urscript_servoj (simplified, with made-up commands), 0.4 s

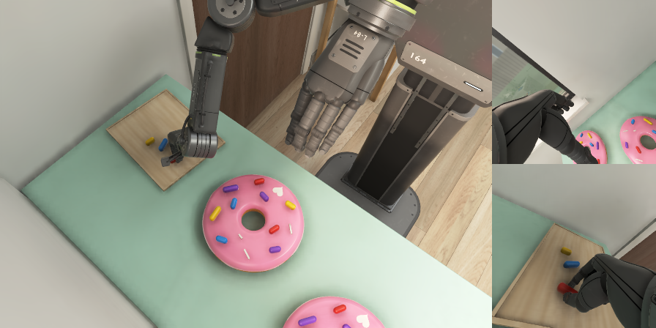R joints 79 47 -123 73 64 -76 159, 506 -451 822, 17 -7 -98, -40 -92 0, 2, tips 13 28 104, 14 48 106, 6 37 58, -8 34 52, -17 33 47. L joints 147 -4 -120 72 120 -69 65, 515 -90 1325, 0 0 -100, -100 0 0, 81, tips 13 10 103, 18 -89 104, 3 -90 105, -11 -90 102, -24 -88 86. Torso joints 784. Base. Camera 783 14 1683, -38 -31 -87, -63 77 1
right: servoj([1.3804, 0.8168, -2.1467, 1.2800, 1.1138, -1.3277, 2.7804])
right: rq_move(248)
right: set_thumb([0.013, 0.028, 0.104])
right: set_index([0.014, 0.048, 0.106])
right: set_middle([0.006, 0.037, 0.058])
right: set_ring([-0.008, 0.034, 0.052])
right: set_little([-0.017, 0.033, 0.047])
left: servoj([2.5653, -0.0638, -2.0889, 1.2653, 2.0990, -1.2033, 1.1360])
left: rq_move(0)
left: set_thumb([0.013, 0.010, 0.103])
left: set_index([0.018, -0.089, 0.104])
left: set_middle([0.003, -0.090, 0.105])
left: set_ring([-0.011, -0.090, 0.102])
left: set_little([-0.024, -0.088, 0.086])
set_torso([0.784])
set_base([0.000, 0.000, 0.0000])

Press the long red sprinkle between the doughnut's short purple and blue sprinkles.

right: servoj([1.5859, 0.9435, -2.2100, 1.6250, 0.9392, -1.3358, 2.6192])
right: rq_move(255)
right: set_thumb([0.014, 0.040, 0.100])
right: set_index([0.016, 0.037, 0.101])
right: set_middle([0.006, 0.037, 0.055])
right: set_ring([-0.008, 0.034, 0.050])
right: set_little([-0.017, 0.033, 0.045])
left: servoj([2.5647, -0.0610, -2.0924, 1.2805, 2.0945, -1.1932, 1.1462])
set_torso([0.788])
